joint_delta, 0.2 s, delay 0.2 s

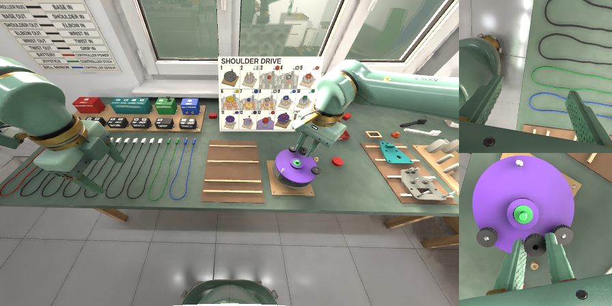R joints 113 49 -102 106 -117 100 -104, 522 -236 128, 0 0 -100, 77 64 0, 25. L joints 111 72 -89 131 -123 115 106, 410 298 172, 0 0 -100, 100 -9 0, 77. Torso joints 190. Base. Head 0 51. Camera 211 0 496, 63 0 -78, 0 -100 0

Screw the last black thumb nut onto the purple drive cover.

R547448482565539488166475 B500500500
